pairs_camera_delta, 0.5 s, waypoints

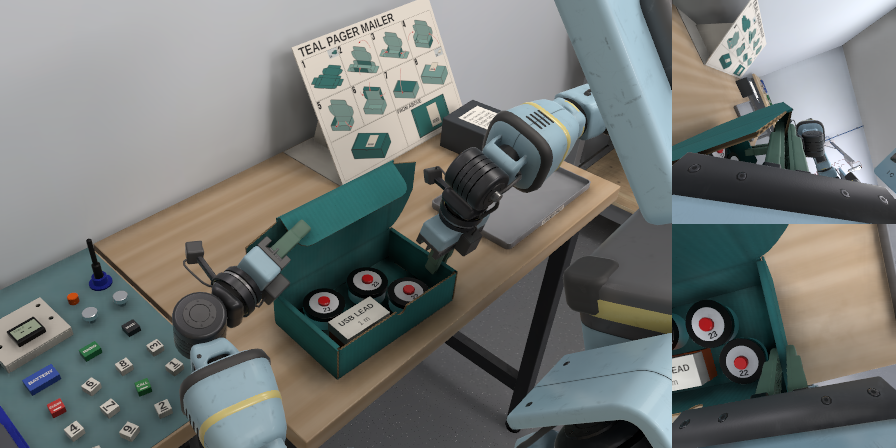R 170 66 1154, -17 64 75, 76 -40 51, 9. L -54 11 999, 59 -59 55, 38 -40 -84, 2. Base. Camera 824, 1 -79 -62

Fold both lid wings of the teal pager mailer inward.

R: position x=-1 y=+1 z=+2 rotation rx=+0.2 ry=+0.3 rz=+0.0 grip=-9 | L: position x=+2 y=-10 z=-14 rotation rx=-28.0 ry=+15.1 rz=-19.3 grip=-2
